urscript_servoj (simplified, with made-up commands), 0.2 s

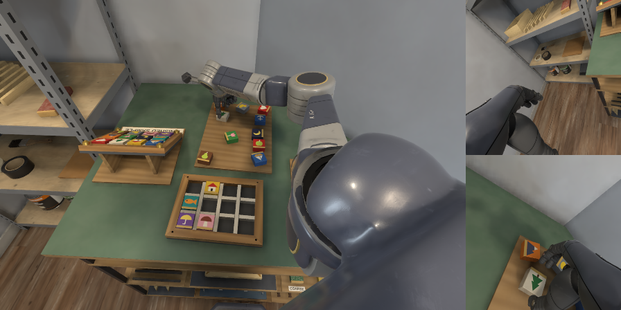R joints 47 83 -98 49 54 -65 74, 635 -502 52, 0 0 -100, 50 -86 0, 57, tips 15 11 125, 24 83 126, 6 83 126, -9 41 66, -21 39 59. L joints 88 63 -54 126 69 -99 20, 373 341 204, 0 0 -100, -100 0 0, 96, tips 15 12 123, 21 -106 124, 4 -106 125, -13 -107 122, -28 -104 102. Torso joints 580. Base. Head -43 49. Camera 91 -53 588, 48 -45 -76, -68 -73 0
right: servoj([0.8241, 1.4479, -1.7149, 0.8551, 0.9383, -1.1262, 1.2906])
right: rq_move(104)
right: set_thumb([0.015, 0.011, 0.125])
right: set_index([0.024, 0.083, 0.126])
right: set_middle([0.006, 0.083, 0.126])
right: set_ring([-0.009, 0.041, 0.066])
right: set_little([-0.021, 0.039, 0.059])
left: servoj([1.5335, 1.1037, -0.9471, 2.1950, 1.2058, -1.7303, 0.3450])
left: rq_move(0)
left: set_thumb([0.015, 0.012, 0.123])
left: set_index([0.021, -0.106, 0.124])
left: set_middle([0.004, -0.106, 0.125])
left: set_ring([-0.013, -0.107, 0.122])
left: set_little([-0.028, -0.104, 0.102])
set_torso([0.580])
set_base([0.000, 0.000, 0.0000])
set_head([-0.7469, 0.8546])

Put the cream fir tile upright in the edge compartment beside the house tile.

right: servoj([0.8115, 1.4197, -1.7162, 0.8277, 0.9266, -1.1142, 1.2954])
right: rq_move(129)
right: set_thumb([0.015, 0.016, 0.125])
right: set_index([0.024, 0.079, 0.126])
right: set_middle([0.006, 0.078, 0.126])
right: set_ring([-0.009, 0.041, 0.065])
left: servoj([1.5332, 1.1033, -0.9479, 2.1946, 1.2049, -1.7299, 0.3449])
set_base([0.000, 0.000, 0.0003])
set_head([-0.7445, 0.8551])
